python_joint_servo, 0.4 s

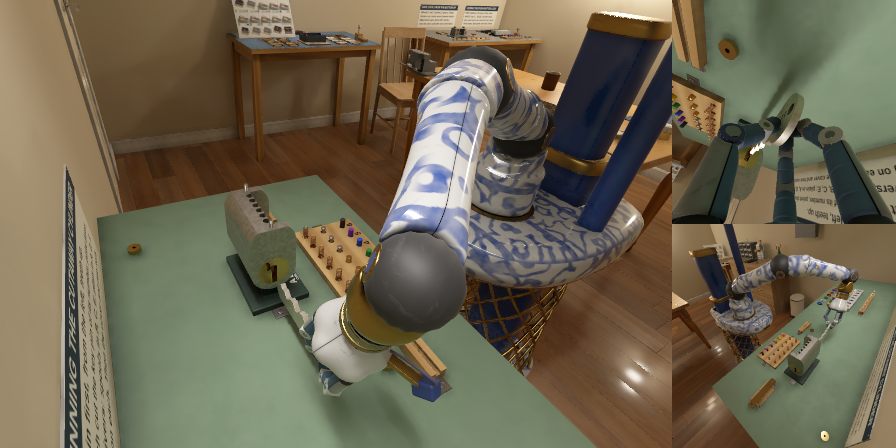R joints -15 61 34 54 -49 90 45, 600 192 93, -1 -43 -91, 100 0 -1, 2, tips 0 -12 146, 5 6 144, -5 6 144. Torso joints 494. Base. Camera 767 443 514, -44 -69 -58, -87 49 7
arm.servo_j([-0.256, 1.070, 0.586, 0.934, -0.848, 1.575, 0.792])
arm.gripper.move(0.002)
arm.move_thumb(0.000, -0.012, 0.146)
arm.move_index(0.005, 0.006, 0.144)
arm.move_middle(-0.005, 0.006, 0.144)
torso.move(0.494)
base.move(0.000, 0.000, 0.000)

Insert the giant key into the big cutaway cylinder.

arm.servo_j([-0.257, 1.079, 0.560, 0.940, -0.866, 1.597, 0.772])
arm.gripper.move(0.030)
arm.move_thumb(0.000, 0.016, 0.127)
arm.move_index(-0.023, -0.012, 0.118)
arm.move_middle(0.023, -0.014, 0.117)
